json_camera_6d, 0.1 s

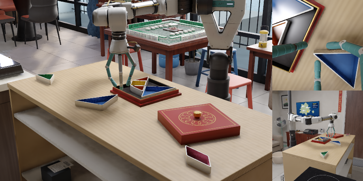R -63 -23 1715, 3 94 35, -84 22 -50, 45, tips 0 -31 199, 24 14 199, -24 14 199. Base. Camera 652, -1 -94 -35
{"arm": {"position": [-0.063, -0.023, 1.715], "rotation": [0.546, 0.280, -0.790, -0.837, 0.216, -0.502], "gripper": 0.045, "thumb": [0.000, -0.031, 0.199], "index": [0.024, 0.014, 0.199], "middle": [-0.024, 0.014, 0.199]}, "base": [0.000, 0.000, 0.000]}

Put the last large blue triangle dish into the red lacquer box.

{"arm": {"position": [-0.140, -0.007, 1.691], "rotation": [0.726, 0.225, -0.649, -0.687, 0.260, -0.679], "gripper": 0.050, "thumb": [0.000, -0.031, 0.200], "index": [0.027, 0.016, 0.200], "middle": [-0.028, 0.015, 0.199]}, "base": [0.000, 0.000, 0.000]}
